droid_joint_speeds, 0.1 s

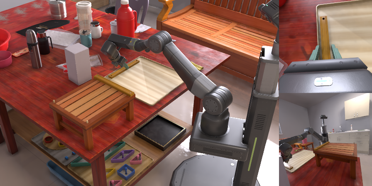R joints 24 67 30 143 -84 95, 690 -369 31, -24 -55 -80, -91 41 0, 40. Torso joints 295. Base. Camera 22 1509 1201, 24 -79 -57, -96 -28 -1

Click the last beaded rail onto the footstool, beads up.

[0.00, 0.00, 0.00, 0.00, 0.00, 0.00, 0.84, 0.000, 0.000, 0.000, 0.00]
